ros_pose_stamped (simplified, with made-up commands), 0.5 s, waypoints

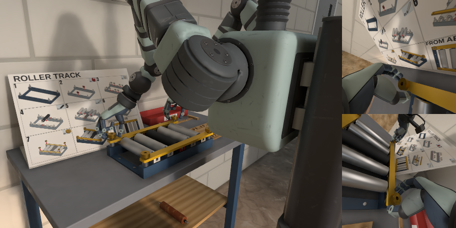R 472 -155 76, -1 1 -100, 58 81 0, 37, tips 12 15 104, 20 64 105, 6 64 106, -8 34 55. L 475 146 76, -1 1 -100, -58 -81 0, 37, tips 13 -14 104, 20 -64 105, 5 -64 105, -8 -33 55. Base. Camera -173 524 375, 67 -68 -29, -71 -71 2
right_pose: {position: {x: 0.4719, y: -0.1549, z: 0.0762}, orientation: {x: -0.307, y: -0.952, z: -0.001, w: 0.006}}
right_gripper: {position: 0.0368}
right_thumb: {thumb_x: 0.0121, thumb_y: 0.0148, thumb_z: 0.1040}
right_index: {index_x: 0.0205, index_y: 0.0640, index_z: 0.1053}
right_middle: {middle_x: 0.0057, middle_y: 0.0643, middle_z: 0.1055}
right_ring: {ring_x: -0.0081, ring_y: 0.0336, ring_z: 0.0551}
left_pose: {position: {x: 0.4750, y: 0.1457, z: 0.0757}, orientation: {x: -0.952, y: 0.305, z: 0.004, w: 0.002}}
left_gripper: {position: 0.0367}
left_thumb: {thumb_x: 0.0128, thumb_y: -0.0144, thumb_z: 0.1042}
left_index: {index_x: 0.0197, index_y: -0.0637, index_z: 0.1050}
left_middle: {middle_x: 0.0050, middle_y: -0.0636, middle_z: 0.1052}
left_ring: {ring_x: -0.0083, ring_y: -0.0333, ring_z: 0.0550}
base: {forward: 0.0000, left: 0.0000, turn_left: 0.000}

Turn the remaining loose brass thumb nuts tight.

right_pose: {position: {x: 0.4733, y: -0.1563, z: 0.0762}, orientation: {x: 0.260, y: -0.966, z: -0.003, w: 0.004}}
right_gripper: {position: 0.0367}
right_thumb: {thumb_x: 0.0121, thumb_y: 0.0143, thumb_z: 0.1040}
right_index: {index_x: 0.0204, index_y: 0.0643, index_z: 0.1053}
right_middle: {middle_x: 0.0057, middle_y: 0.0641, middle_z: 0.1055}
right_ring: {ring_x: -0.0081, ring_y: 0.0344, ring_z: 0.0538}
left_pose: {position: {x: 0.4750, y: 0.1457, z: 0.0757}, orientation: {x: -0.966, y: -0.260, z: 0.005, w: 0.003}}
left_gripper: {position: 0.0368}
left_thumb: {thumb_x: 0.0130, thumb_y: -0.0137, thumb_z: 0.1045}
left_index: {index_x: 0.0197, index_y: -0.0644, index_z: 0.1050}
left_ring: {ring_x: -0.0083, ring_y: -0.0333, ring_z: 0.0551}
base: {forward: -0.0001, left: 0.0000, turn_left: 0.000}
